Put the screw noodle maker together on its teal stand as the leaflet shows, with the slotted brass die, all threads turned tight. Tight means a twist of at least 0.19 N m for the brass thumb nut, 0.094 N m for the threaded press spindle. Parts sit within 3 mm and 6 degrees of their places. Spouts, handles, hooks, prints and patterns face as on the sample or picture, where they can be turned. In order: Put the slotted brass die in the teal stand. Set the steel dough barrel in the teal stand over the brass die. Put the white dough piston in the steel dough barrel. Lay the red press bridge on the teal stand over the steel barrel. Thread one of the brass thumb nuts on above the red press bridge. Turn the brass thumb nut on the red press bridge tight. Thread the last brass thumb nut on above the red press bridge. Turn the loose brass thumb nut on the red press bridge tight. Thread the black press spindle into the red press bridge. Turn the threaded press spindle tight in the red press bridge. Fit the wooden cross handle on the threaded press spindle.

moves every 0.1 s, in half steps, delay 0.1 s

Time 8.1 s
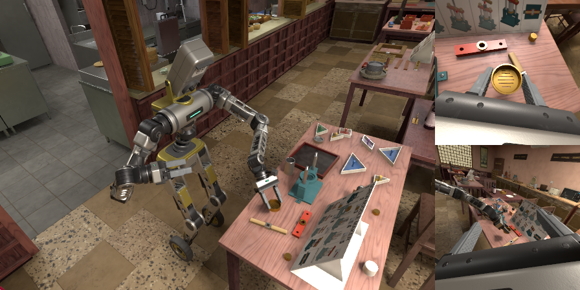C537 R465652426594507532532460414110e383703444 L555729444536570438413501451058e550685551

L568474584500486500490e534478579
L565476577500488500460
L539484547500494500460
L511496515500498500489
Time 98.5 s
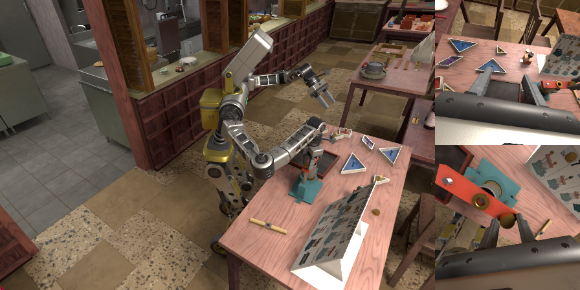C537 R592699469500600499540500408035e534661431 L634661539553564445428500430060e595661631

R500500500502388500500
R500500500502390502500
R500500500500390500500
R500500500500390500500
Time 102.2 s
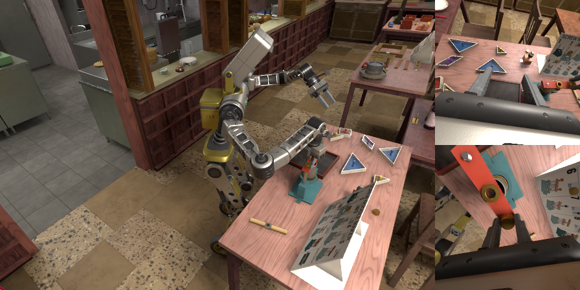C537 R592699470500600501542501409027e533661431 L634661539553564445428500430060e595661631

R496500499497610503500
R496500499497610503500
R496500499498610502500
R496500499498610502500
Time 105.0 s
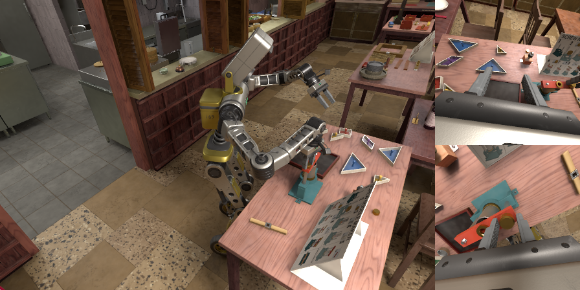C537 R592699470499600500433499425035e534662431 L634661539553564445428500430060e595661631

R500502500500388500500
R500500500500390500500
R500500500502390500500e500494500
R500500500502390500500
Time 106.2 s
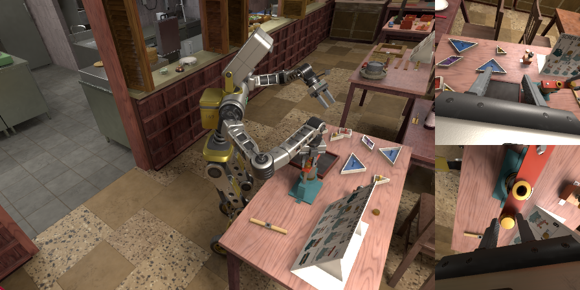C537 R592700469499600500598501520035e534661431 L634661539553564445428500430060e595661631

R498500500500390500500e497492497
R500500500500390500500
R500498500502390500500
R500500500502394500500
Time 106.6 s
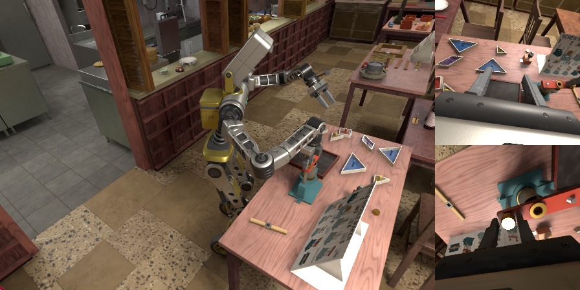C537 R592699469499600499551501586035e534660431 L634661539553564445428500430060e595661631

R500500500500416500500
R500500500500440500500
R500500500500468500500
hold
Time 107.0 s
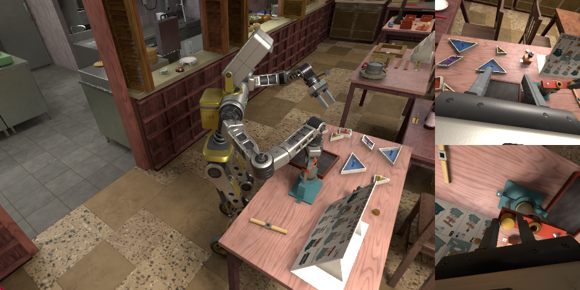C537 R591699470499600500497500600035e533661430 L634661539553564445428500430060e595661631

hold
R500500500500500500465
hold
hold
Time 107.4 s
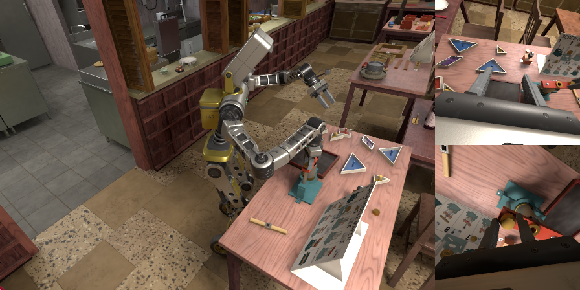C537 R591699470499600500495500600027e533661430 L634661539553564445428500430060e595661631

hold
R500500500500506500500
R500500500500526500500
R500500500500552500500
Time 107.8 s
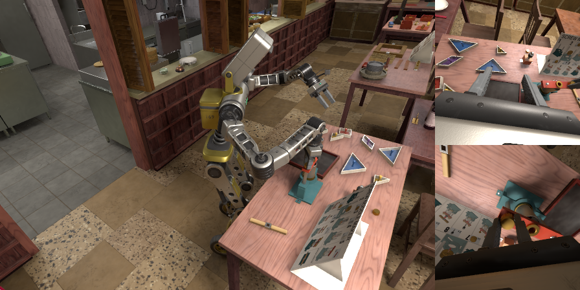C537 R591699470499600500499500600027e533661431 L634661539553564445428500430060e595661631

R500500500498580500500
R500500498498600500500
R500500498498608500500
R500500498498610500500e502492500
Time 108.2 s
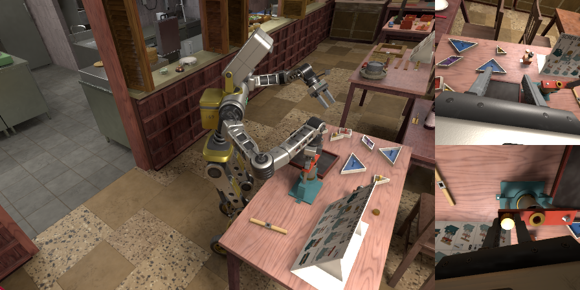C537 R592700470500600500559500581027e534661431 L634661539553564445428500430060e595661631

R500500498498610502500
R500500498498610502500
R498500498498612502500
R498500498498612502500
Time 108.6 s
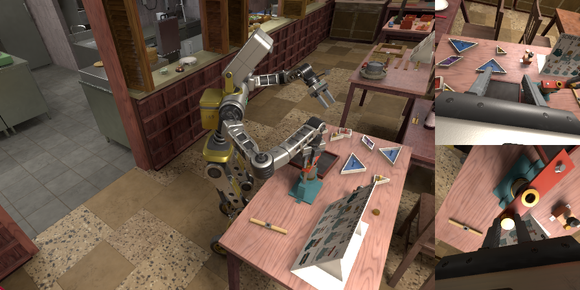C537 R592700470500600500599500511027e533661430 L634661539553564445428500430060e595661631

R498500498498610502500
R498500498498610502500
R497500497498610502500
R497500497498610502500
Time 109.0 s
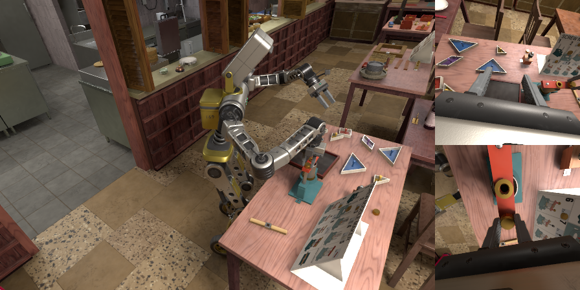C537 R592700470500600500575500434027e534661431 L634661539553564445428500430060e595661631

R497500497500612502500
R497500497500612502500
R496500499500610502500e500498500
R496500499500610502500
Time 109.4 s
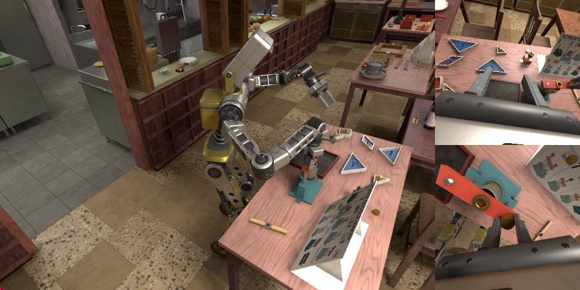C537 R592700470500600500501500400027e534662431 L634661539553564445428500430060e595661631

R496500499500610502500
R496500499500610502500
R496500501500610502500
R496500501500610502500e502494500
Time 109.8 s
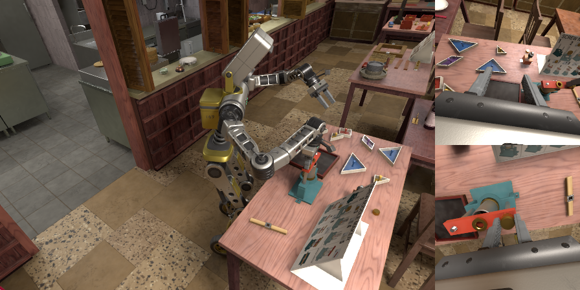C537 R592700469500600500427500432027e534662431 L634661539553564445428500430060e595661631

R496500501500610502500
R498500502500610502500
R498500502500610502500
R498500502500606502500
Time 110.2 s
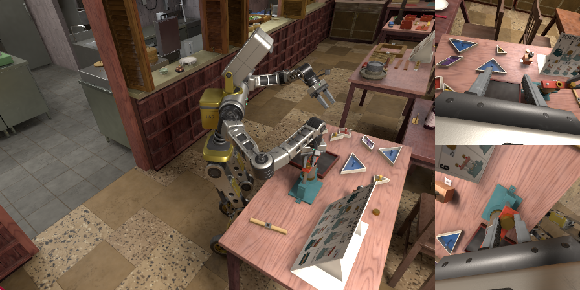C537 R592700469500600500400500508027e534662431 L634661539553564445428500430060e595661631

R498500502500586500500
R500500502500560500500
R500500502500532502500
hold
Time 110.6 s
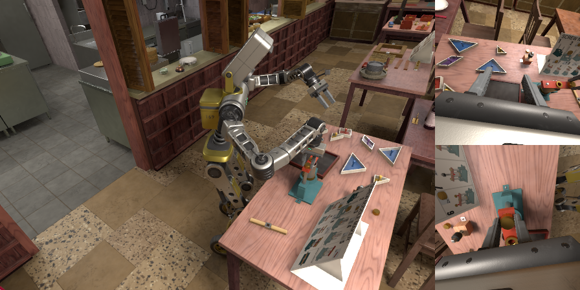C537 R592700469500600500420500560027e534662431 L634661539553564445428500430060e595661631

hold
R500500502500498500510
R500500502500498500508
hold
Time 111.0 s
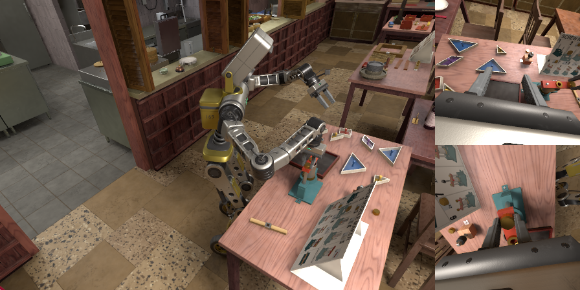C537 R592700470500600500421500561035e534662431 L634661539553564445428500430060e595661631

hold
R500500498500496502500
R500500498500476500500
R500500500500452500500
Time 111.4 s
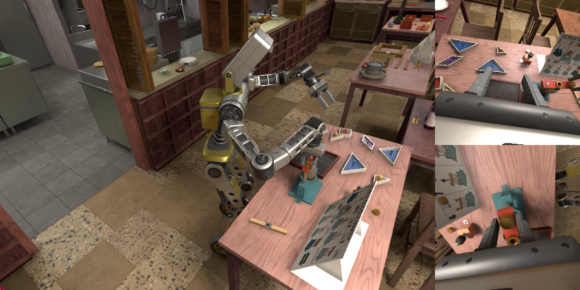C537 R592700470499600500419499558035e534662431 L634661539553564445428500430060e595661631

R500500500500426500500
R500500500500408500500
R500500500502400500500
R500500500502398500500
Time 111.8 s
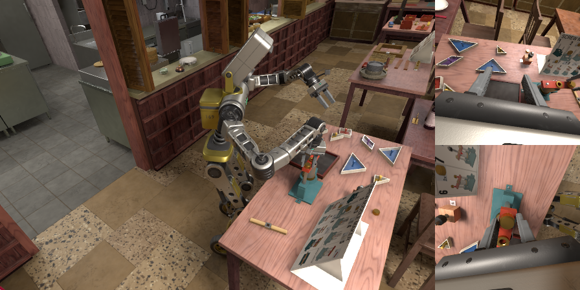C537 R592700470499600500400499504035e534662431 L634661539553564445428500430060e595661631

R500500500500398500500e497492497
R500500500500398500500
R500500500500396500500
R500500500500396500500
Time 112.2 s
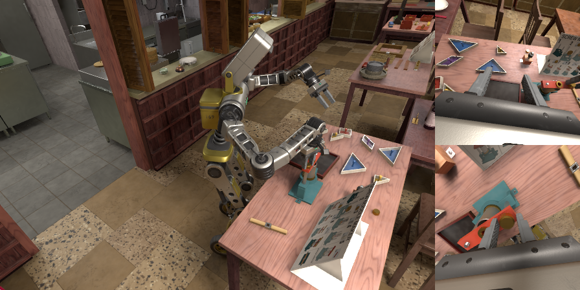C537 R592700469499600500426499433035e534661431 L634661539553564445428500430060e595661631

R500500500500398500500
R500500500502398500500
R500500500502398500500
R500500500500398500500
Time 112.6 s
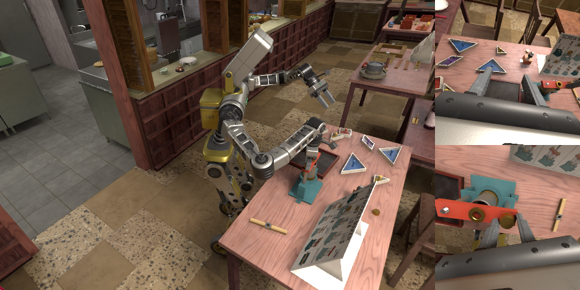C537 R592700470499600500494500400035e534661431 L634661539553564445428500430060e595661631

R500500500500396500500
R500500500500396500500
R500500500500398500500
R500500500500398500500
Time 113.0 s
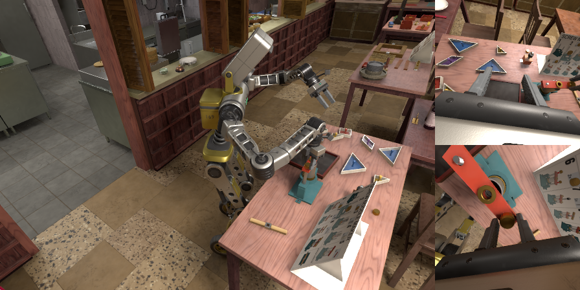C537 R592700470500600500566500425035e534662431 L634661539553564445428500430060e595661631

R500500500502398500500e500494500
R500500500502398502500
R500500500500398500500
R500500500500396500500
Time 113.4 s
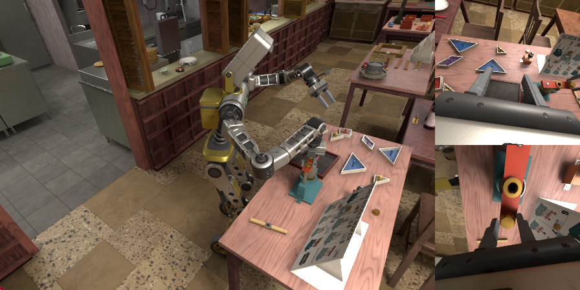C537 R592700469499600500600501492035e534661431 L634661539553564445428500430060e595661631

R500500500500396500500
R500500500502402500500
R500500500502422500500
R500500500500446500500
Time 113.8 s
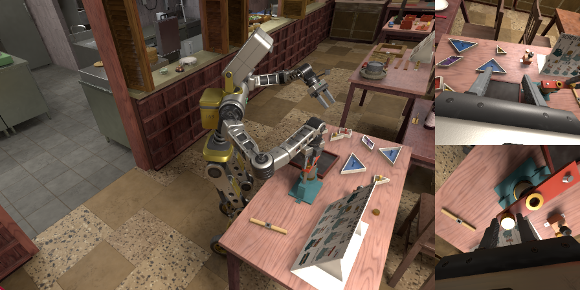C537 R592700470499600500579501561035e533661431 L634661539553564445428500430060e595661631

R500500500500472500500
R500500500500490500500
hold
R500500500500500500465
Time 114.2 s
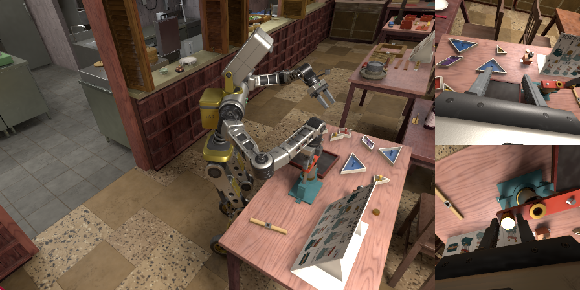C537 R592700469499600500566501575035e534661431 L634661539553564445428500430060e595661631

hold
hold
hold
R498500500500506500500
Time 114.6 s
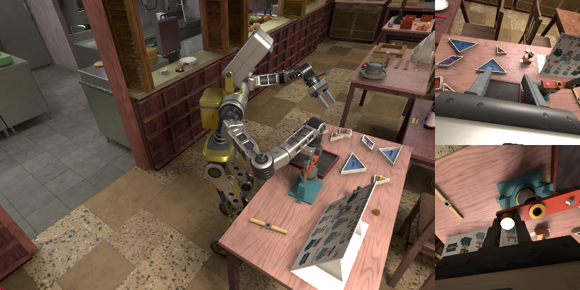C537 R592700470500600500566500575027e534661431 L634661539553564445428500430060e595661631

R498500500498524502500
R498500500498546502500
R498500500498572502500
R498500500498590502500e498494498
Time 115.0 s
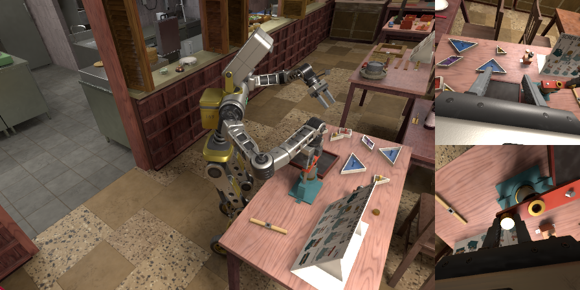C537 R592700470500600500582500557027e534662431 L634661539553564445428500430060e595661631

R498500500498598502500
R498500500498600502500
R498500500498600502500
R498500500498594502500
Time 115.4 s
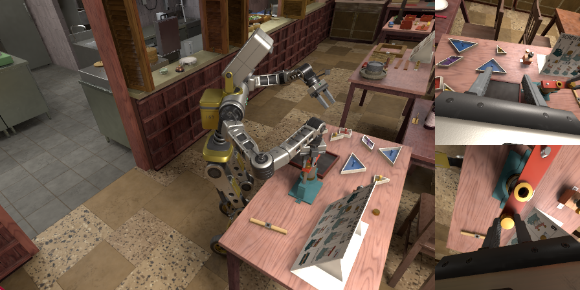C537 R592700470500600500599500486027e533661430 L634661539553564445428500430060e595661631

R498500500498576502500
R498500500500554502500
R498500500500528502500
hold
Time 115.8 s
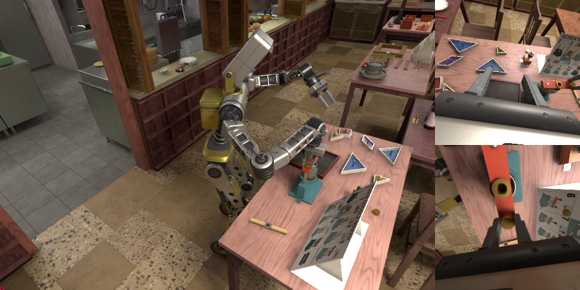C537 R592700470500600500580500440027e533661431 L634661539553564445428500430060e595661631

hold
R498500500500500502511
hold
hold
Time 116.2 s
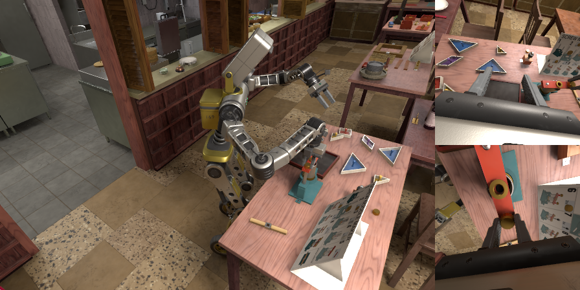C537 R592700470500600500579500439038e533661431 L634661539553564445428500430060e595661631

hold
hold
hold
R500500500500500500462
hold
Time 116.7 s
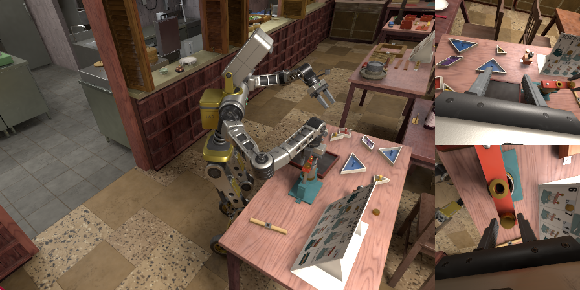C537 R592700469499600500579501439027e534661431 L634661539553564445428500430060e595661631

hold
hold
R500500500500502500500
R500500500500524500500
R500500500500550500500
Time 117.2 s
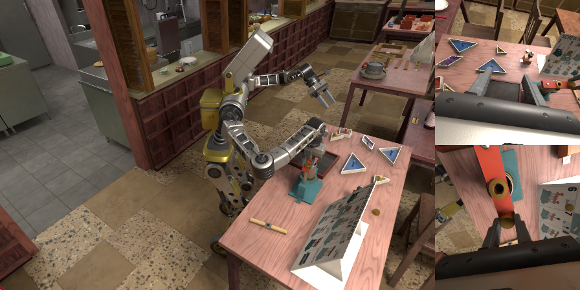C537 R592700469499600500574500433027e534661431 L634661539553564445428500430060e595661631

R500500500500576500500
R500500500498596500500
R500500500498604500500
R500500500498606500500e500494500
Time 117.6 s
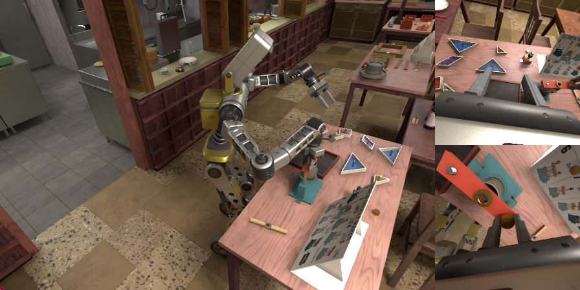C537 R592700470499600500517500401027e534662431 L634661539553564445428500430060e595661631

R500500500498606500500
R500500500498602500500
R500500500498582500500
R500500498498558502500
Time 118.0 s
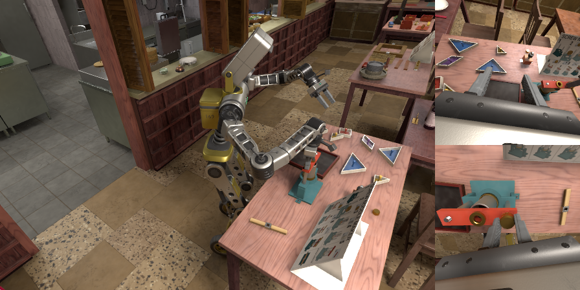C537 R592700470500600501448500414027e533661431 L634661539553564445428500430060e595661631

R498498498498532502500
hold
hold
hold
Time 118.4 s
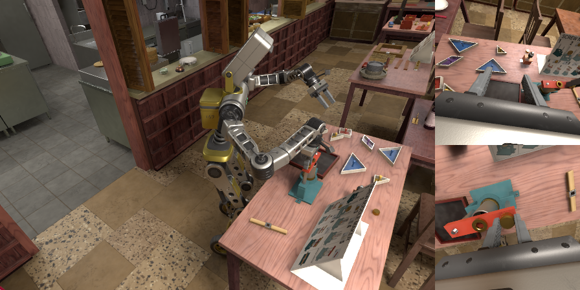C537 R592700470500600501438500422027e533662431 L634661539553564445428500430060e595661631

R500498498498502502511
hold
R500500500
hold
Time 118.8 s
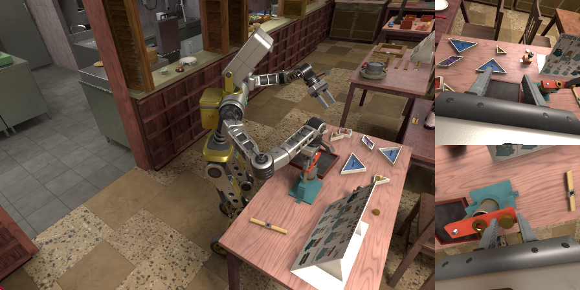C537 R592700469499600500437499422038e534661431 L634661539553564445428500430060e595661631

hold
hold
R500478500
R498460498498500498500
R493460484494494490500
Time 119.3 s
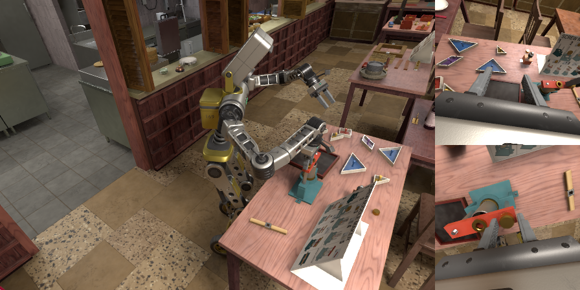C537 R592697469499600500437499422038e534660431 L634661539553564445428500430060e595661631

R487470466489486485500
R487484458486480481500
R488496459485478476500
R490500463485476474500
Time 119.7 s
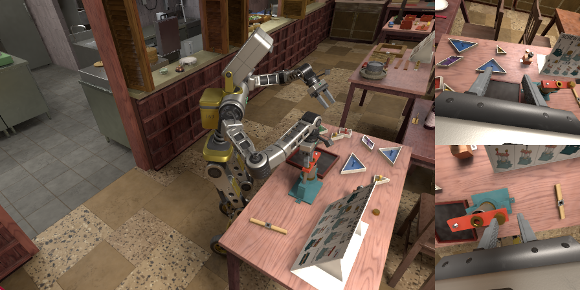C537 R589692462512599492446499416038e524658427 L634661539553564445428500430060e595661631

R491500465485476474500
R491500465487478475500
R493500468489478473500
R492500470490478471500
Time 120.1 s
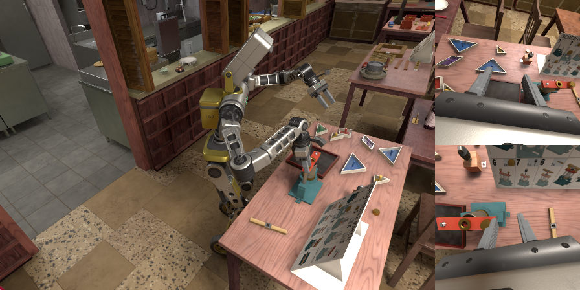C537 R587692455533593485461499408038e508656424 L634661539553564445428500430060e595661631

R492498470490478471500
R490498469492478472500
R490500469494476472500
R490500469496476472500e409480521
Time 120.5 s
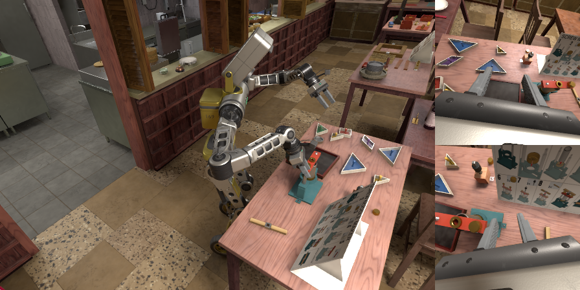C537 R585692448555583487478499403038e487651426 L634661539553564445428500430060e595661631

R490498469496478472500e414478527
R490496471498482473500e431480528
R489496475499484477500
R492496480499486484500
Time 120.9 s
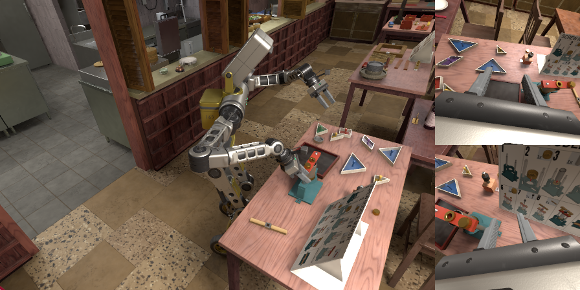C537 R583691441573568496495499400038e472647432 L634661539553564445428500430060e595661631

R493500484500492490500
R498500489501496494500
hold
R500500500500500500500
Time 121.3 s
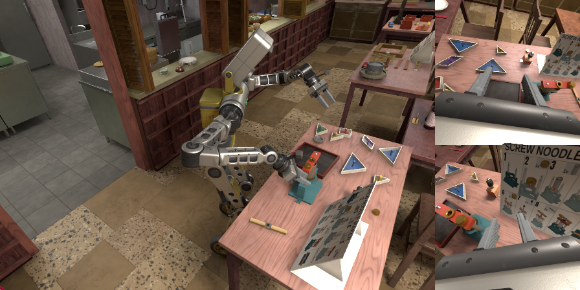C537 R582691438577564499499500400038e468646433 L634661539553564445428500430060e595661631

hold
B500500499
B501500493
B503500480
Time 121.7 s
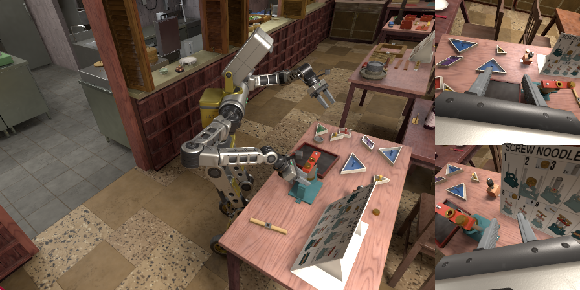C537 R581691438577564499498500400038e468646434 L634661538553564445428500430060e595661630

R498502498 L500500498 B506500466
B509500453
B510499443
R500500500 L500500498 B511499434
